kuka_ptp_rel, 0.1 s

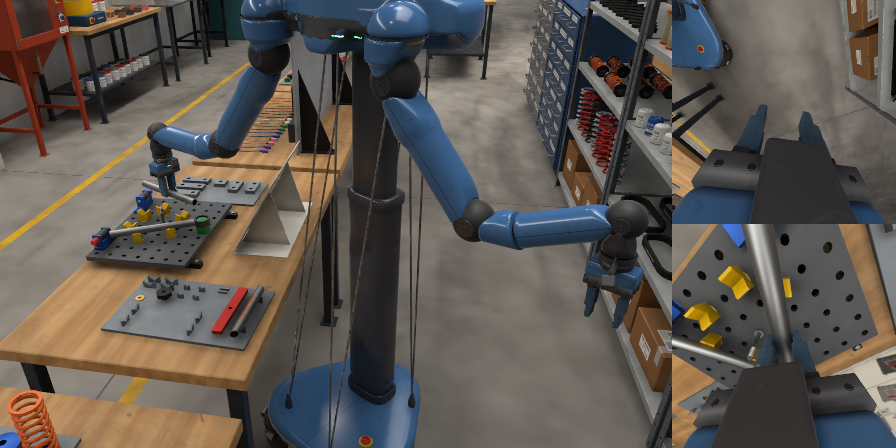R joints 81 29 62 0 -92 2, 161 -738 146, 0 0 -100, -99 -11 0, 25. L joints 95 32 83 0 -114 85, 37 744 286, 0 1 -100, 0 100 1, 47. Torso joints 832. Base. Camera 1098 996 1028, -63 -61 -48, -68 73 -2

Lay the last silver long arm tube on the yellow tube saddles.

R: PTP_REL {A1 0.11, A2 1.01, A3 -4.01, A4 0.17, A5 2.60, A6 0.34}
R: GRIP(14.6)
L: PTP_REL {A1 0.01, A2 -0.04, A3 0.09, A4 0.00, A5 -0.04, A6 -0.01}
